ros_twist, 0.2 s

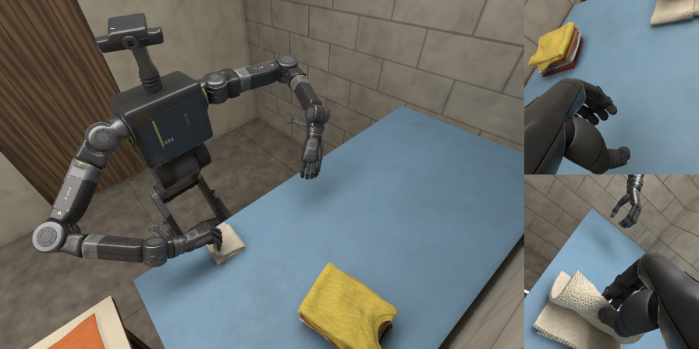R 360 -93 866, 5 48 -88, 10 87 48, 3, tips 16 34 125, 22 53 126, 3 52 126, -13 47 122, -28 49 109. L 394 333 931, -7 -6 -100, -60 80 0, 46, tips 15 -16 124, 21 -77 125, 4 -78 125, -13 -77 122, -27 -80 109. Base. Camera 956 -282 1712, -59 42 -69, 65 75 -9

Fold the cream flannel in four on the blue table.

right_twist: {linear: {x: 0.000, y: -0.009, z: -0.042}, angular: {x: 0.04, y: -0.01, z: 0.00}}
right_gripper: {position: 0.000}
right_thumb: {thumb_x: 0.000, thumb_y: 0.000, thumb_z: 0.000}
right_index: {index_x: 0.000, index_y: 0.000, index_z: 0.000}
right_middle: {middle_x: 0.000, middle_y: 0.000, middle_z: 0.000}
right_ring: {ring_x: 0.000, ring_y: 0.000, ring_z: 0.000}
right_little: {little_x: 0.000, little_y: 0.000, little_z: 0.000}
left_twist: {linear: {x: 0.000, y: 0.000, z: 0.000}, angular: {x: 0.00, y: 0.00, z: 0.00}}
left_gripper: {position: 0.046}
left_thumb: {thumb_x: 0.000, thumb_y: 0.000, thumb_z: 0.000}
left_index: {index_x: 0.000, index_y: 0.000, index_z: 0.000}
left_middle: {middle_x: 0.000, middle_y: 0.000, middle_z: 0.000}
left_ring: {ring_x: 0.000, ring_y: 0.000, ring_z: 0.000}
left_little: {little_x: 0.000, little_y: 0.000, little_z: 0.000}
cmd_vel: {linear: {x: 0.000, y: 0.000}, angular: {z: 0.00}}
